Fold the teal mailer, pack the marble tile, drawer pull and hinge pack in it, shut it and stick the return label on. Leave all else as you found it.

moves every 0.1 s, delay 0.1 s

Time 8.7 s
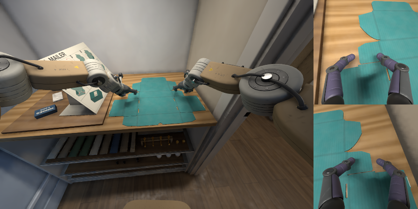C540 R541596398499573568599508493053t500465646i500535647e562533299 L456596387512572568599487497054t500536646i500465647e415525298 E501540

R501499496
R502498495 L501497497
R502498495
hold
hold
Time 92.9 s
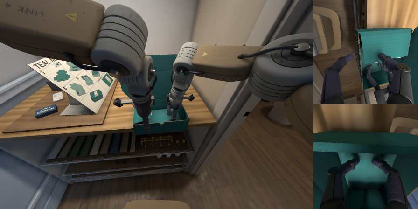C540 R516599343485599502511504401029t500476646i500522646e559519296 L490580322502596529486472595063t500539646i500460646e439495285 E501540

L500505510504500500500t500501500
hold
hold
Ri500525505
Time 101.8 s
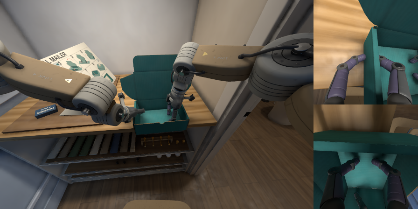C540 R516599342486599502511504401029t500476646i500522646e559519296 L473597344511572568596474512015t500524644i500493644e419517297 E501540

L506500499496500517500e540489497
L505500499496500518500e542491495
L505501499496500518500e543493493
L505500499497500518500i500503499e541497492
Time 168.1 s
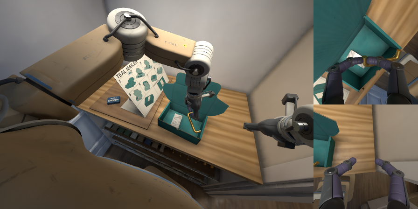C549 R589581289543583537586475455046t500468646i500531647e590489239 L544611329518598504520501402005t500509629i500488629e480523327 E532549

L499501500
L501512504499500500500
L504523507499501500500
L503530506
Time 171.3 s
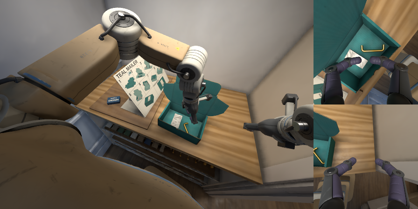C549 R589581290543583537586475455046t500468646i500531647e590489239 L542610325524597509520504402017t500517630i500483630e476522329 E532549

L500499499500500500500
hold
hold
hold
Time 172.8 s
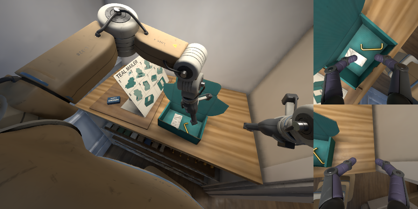C549 R589581290543583537586475455046t500468646i500531647e590489239 L541609324524597510520505402056t500537644i500465645e475521330 E532549

Lt500525500
Lt500513497i500486497
Li500493498
Lt500504499
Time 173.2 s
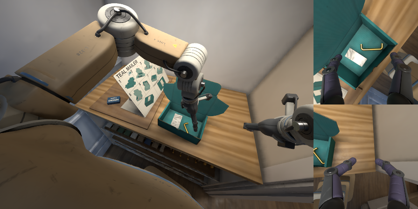C549 R589581290543583537586475455046t500468646i500531647e590489239 L541609324524597510520505402126t500572647i500429647e475521330 E532549

hold
L496498498499498500500t500494501i500507500
L483497495496490500500t500487500i500512500
L469496491492482501500i500511500
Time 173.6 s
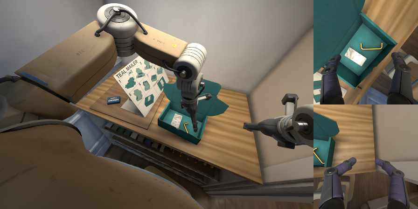C549 R589581290543583537586475455046t500468646i500531647e590489239 L539609324524597509522504403124t500571647i500431647e475521330 E532549

L457495488490475502500t500491499i500510499
L452495487489471502500t500494500i500511500
L450497487488470502500t500494500i500511500
L447499488487470503500t500494500i500511500
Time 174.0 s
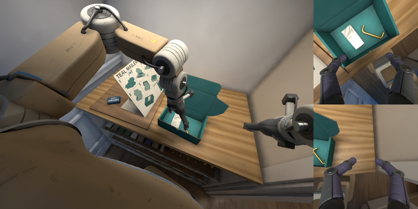C549 R589581290543583537586475455046t500468646i500531647e590489239 L522607319520598503556491418097t500558646i500445647e463521335 E532549

L446502489486470504500t500493500i500505500
L446505491486471505500t500493500i500505500e451507507
L447506492486471506500i500501500
L447507494486471506500i500512499
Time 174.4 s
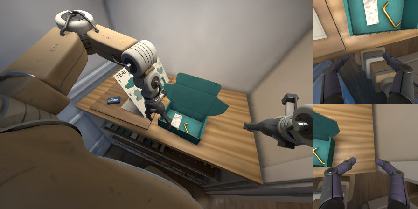C549 R589581290543583537586475455046t500468646i500531647e591489239 L499609315517598492586481452080t500550646i500453647e443524339 E532549

L447507497488471506500i500501500
L447507501490470507500t500497500
L449507505492470509500
L450507508493470510500
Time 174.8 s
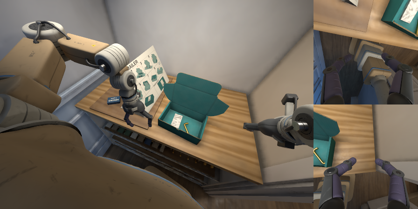C549 R589581290543583537586475455046t500468646i500531647e591489239 L477612314514597482599485496075t500547646i500456647e420530337 E532549

L451507510495470510500
L451507512496470510500
L454505516499470510500
L455504519501469510500
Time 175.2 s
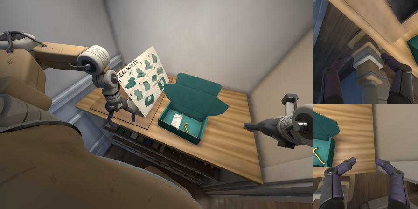C549 R589581290543583537586475455046t500468646i500531647e591489239 L456616319510597479592499540075t500546646i500455647e401534328 E532549

L456503522503469510500
L458503524504470511500e484501484
L462502528505471511500e491496490
L464502534506470511500e496493495
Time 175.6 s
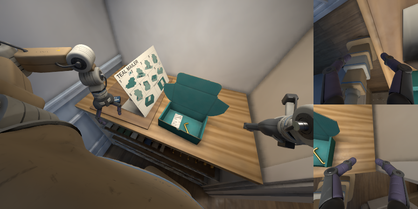C549 R589581290543583537586475455046t500468646i500531647e591489239 L438618329504599486564509576075t500546646i500455647e390536319 E532549

L469501542507470510500e503492502
L474500548508470510500e510491510
L478499554509470510500e519489517
L485498556508471509500
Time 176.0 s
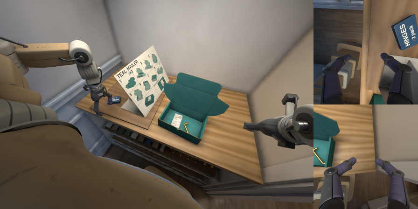C549 R590581290543583537586475455046t500468646i500531647e591489239 L424619348495600494523507597075t500546646i500455647e390534319 E532549

L498498558507474507500
L508498557505478505500
L513501544503485504500
L511503530502490502500
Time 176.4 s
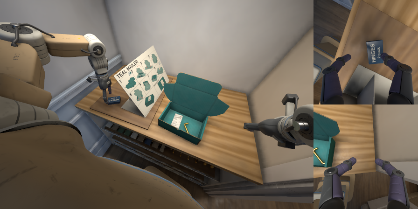C549 R590581290543583537586475455046t500468646i500531647e591489239 L423620371488599496487502599075t500546646i500455647e404529330 E532549

L507501515
hold
hold
hold
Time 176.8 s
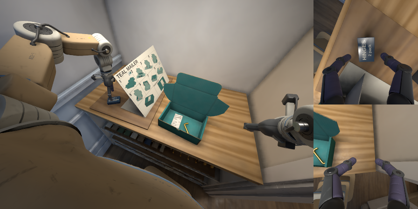C549 R589581289543583537586475455046t500468646i500531647e591489239 L425621376487599496480501598075t500546646i500455647e413530334 E532549

hold
hold
L502498499
hold
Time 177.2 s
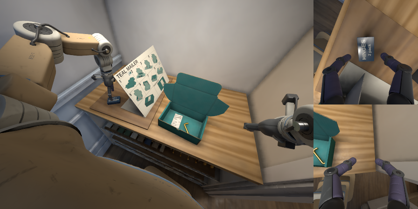C549 R589581289543583536586475455046t500468646i500531647e591489239 L425621377487599497481501598075t500546646i500455647e413530334 E532549

hold
L501500498
L500510498
L499520499
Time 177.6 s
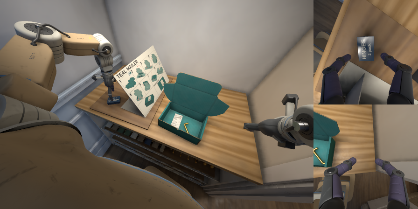C549 R589581289543583537586475455046t500468646i500531647e591489239 L425622377487599497481500598075t500546646i500455647e413530335 E532549

L498523498
L499521498
L499516498501500500500
L499511498
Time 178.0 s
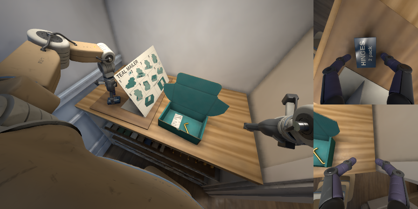C549 R589581289543583536586475455046t500468646i500531647e591489239 L425632377487599497481501598075t500546646i500455647e415535336 E532549

L500505498
hold
hold
L500498498
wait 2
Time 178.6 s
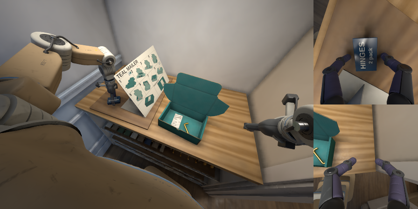C549 R589581289543583536586475455046t500468646i500531647e591489239 L425634377487599497481500598075t500546646i500455647e415537336 E532549

L500498498
hold
L500498498
hold
L500498498
hold
Lt500490500i500512500
hold
Lt500489500i500512500
Lt500499500i500502500
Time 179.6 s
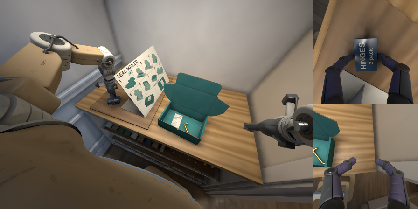C549 R589581289543583536586475455046t500468646i500531647e591489239 L424634377487599497481500598057t500537646i500464647e415537336 E532549

Lt500495499i500507499
Lt500491498i500512497
Lt500489498i500516497
hold
Lt500489498i500516497
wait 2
L498486494
L496475488500501500500
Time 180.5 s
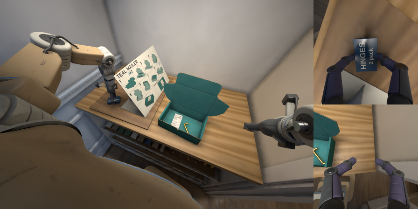C549 R589581289543583536586475455046t500468646i500531647e591489239 L424634377487599497481500598050t500534646i500468646e415537336 E532549

L493471474500505499500
L492473458499510498500
L494479448498514496500
L500485443496518494500
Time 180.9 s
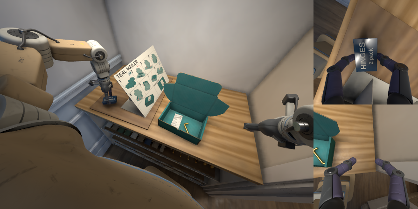C549 R589581289543583536586475455046t500468646i500531647e591489239 L422624367488599498488500599050t500534646i500468646e402532329 E532549

L511490444494520494500
L521493446492522493500
L529494449491523493500
L534494453491522492500
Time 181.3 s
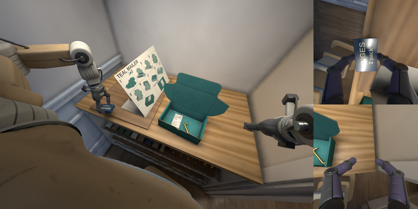C549 R590581290543583536586475455046t500468646i500531647e592489239 L426620344496600494517506598050t500534646i500468646e389535319 E532549

L540494458492522491500e510493509
L546493463493523491500e518488517
L549491469494522491500e525486521
L551491472495522490500e531487521
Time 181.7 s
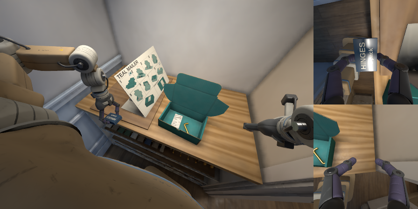C549 R590582290543583537586475455046t500468646i500531647e591489240 L443618327504599485549511587050t500534646i500468646e393533322 E532549

L555489476498523490500
L556488481501523491500
L557487485503522491500
L558486488505522491500
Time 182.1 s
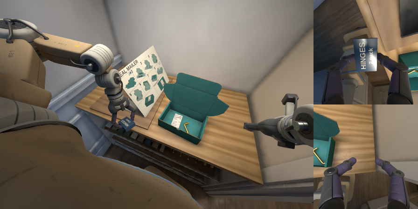C549 R589581290543583536586475455046t500468646i500531647e591489239 L464614317510598481575506566050t500534646i500468646e408526332 E532549

L557487494507522493500
L558487498508522495500e561483509
L558488503510521497500e563482503
L557489508512520498500e562484497
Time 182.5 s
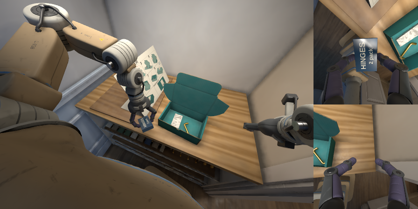C549 R589581290543583536586475455046t500468646i500531647e591489239 L489609315513598486592493538050t500534646i500468646e431520338 E532549

L555491513513519500500
L555494517514518502500
L553499522513516505500
L550504526512514508500
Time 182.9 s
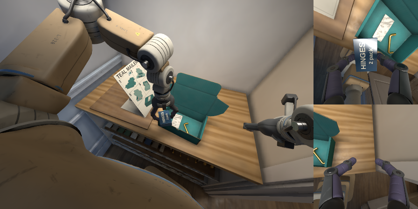C549 R589581290543583536586475455046t500468646i500531647e590489239 L512606322510599500599490509050t500534646i500468646e458514335 E532549

L539508524510510507500
L525510518507506504500
L512507511
hold
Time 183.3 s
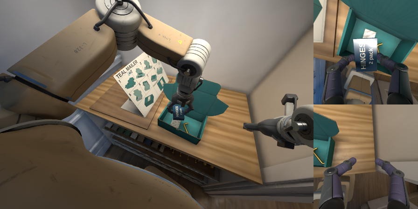C549 R589581290543583537586475455046t500468646i500531647e590489239 L528609331501599512600500492050t500534646i500468646e479516326 E532549

L498499501
L498499500
hold
hold
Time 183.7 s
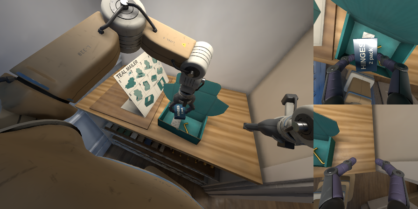C549 R589581290543583537586475455046t500468646i500531647e590489239 L530610333501599514600500492050t500534646i500468646e480517325 E532549

L499499500
L498500500
hold
hold
hold
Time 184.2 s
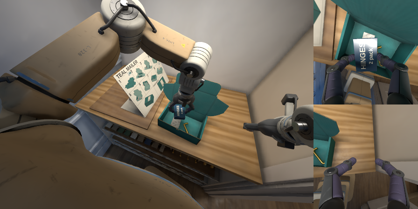C549 R589581290543583537586475455046t500468646i500531647e590489239 L529611333501599514600500492050t500534646i500468646e480517326 E532549

L499512500
L498527501500499500500
L498535501
L498536500
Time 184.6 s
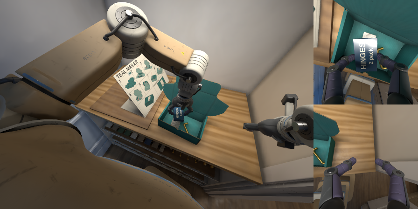C549 R589581290543583537586475455046t500468646i500531647e590489239 L529619334501599513600500493050t500534646i500468646e481521326 E532549

L499532500
L499527500
L499519500
L499512500
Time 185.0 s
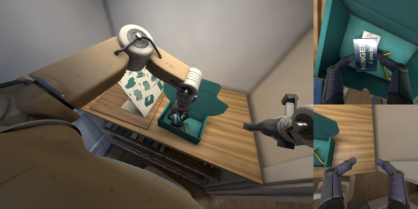C549 R589581289543583537586475455046t500468646i500531647e590489239 L529632334501599513600500493050t500534646i500468646e483531327 E532549

L499505500
hold
L499500499
hold
Lt500492499i500512498
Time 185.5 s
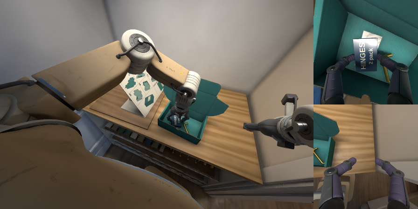C549 R589581290543583537586475455046t500468646i500531647e590489239 L529634334501599514600500493050t500534646i500468646e484534327 E532549

L499499499t500497500i500504500
Lt500501500i500499500
Lt500503500i500497500
Lt500505500i500495500
Lt500505500i500494500
Lt500503500i500496500
Lt500501500
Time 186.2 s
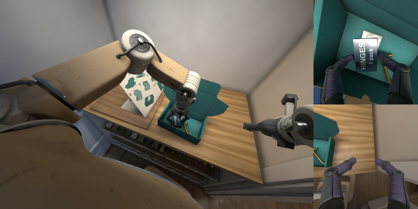C549 R589581290543583537586475455046t500468646i500531647e590489239 L529635334501599514600500493060t500539646i500463647e484534327 E532549

hold
hold
L499498499
hold
L499497499
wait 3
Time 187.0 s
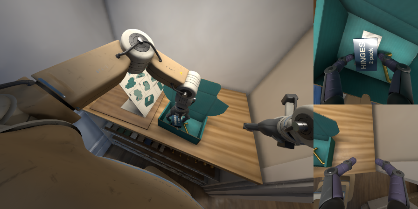C549 R589581290543583537586475455046t500468646i500531647e590489239 L529634334501599514600500493063t500540646i500461647e484533327 E532549

R496499504500497500500t500502500i500496499 L499485499e500488499
R492499509499494499500t500510498i500484496 L499469498
R487498514498491499500t500504499i500494499 L499454498
R484499517498489499500t500512497i500483496 L497448498501503500500
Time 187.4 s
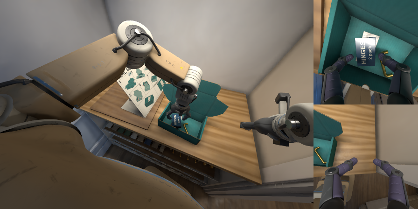C549 R587582292541583538588474460033t500474645i500523645e590490241 L529627334501599514600500493063t500540646i500461647e483529327 E532549

R483498521497486499500t500497501i500506502 L491450503505512500500
R482498523497485499500 L484460507509522501500
R480499525497484499500 L480469511511528501500
R480499525497484499500i500505501 L479477512511531500500
